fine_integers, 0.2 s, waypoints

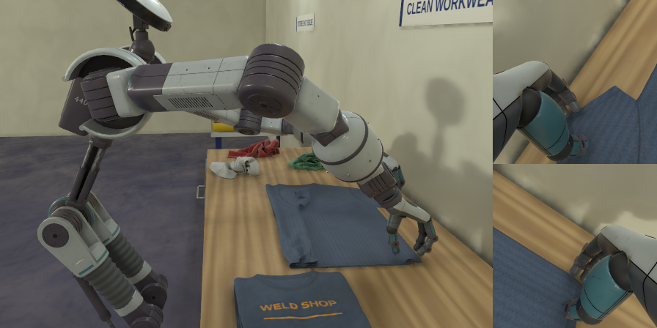R 871 -287 839, 3 1 -100, 100 0 3, 42, tips 21 26 153, 29 89 154, 5 89 155. L 983 180 837, 2 -1 -100, -84 55 -2, 42, tips 21 -27 153, 30 -89 154, 5 -89 154. Base. Camera 340 -1344 1417, 7 96 -29, 100 -7 0
87063,-28730,83876,22123,22071,369,4245,2117,2638,15313,2940,8917,15422,531,8928,15496,98287,18016,83686,-14910,27532,-339,4220,2109,-2684,15276,3017,-8941,15429,550,-8946,15414,0,0,0

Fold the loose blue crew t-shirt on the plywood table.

86569,-28656,82676,22120,22070,369,4282,2064,2569,15317,2936,8924,15419,535,8937,15493,98186,18028,82486,-14916,27550,-355,4266,2110,-2656,15278,3011,-8885,15404,546,-8954,15410,-7,3,1
